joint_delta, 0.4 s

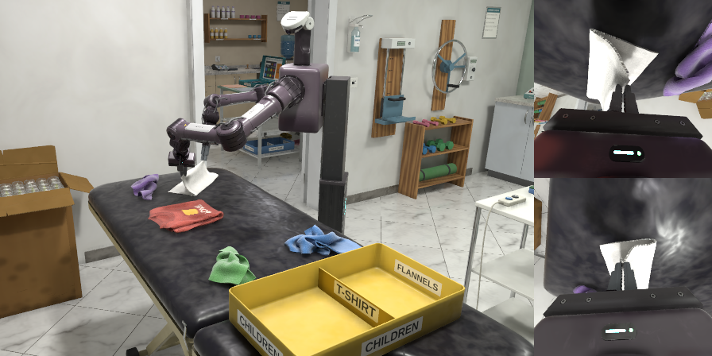R joints 67 31 -76 81 -71 -9 46, 539 -63 932, 7 34 -94, -100 7 -5, 4. L joints 45 52 -52 88 -64 0 35, 538 186 930, 19 -54 -82, 96 27 5, 4. Torso joints 812. Base. Camera -320 2077 1576, 23 -92 -31, -97 -25 2

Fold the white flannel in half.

R509411468300513548406502 L555403455312478514428496 B500500500
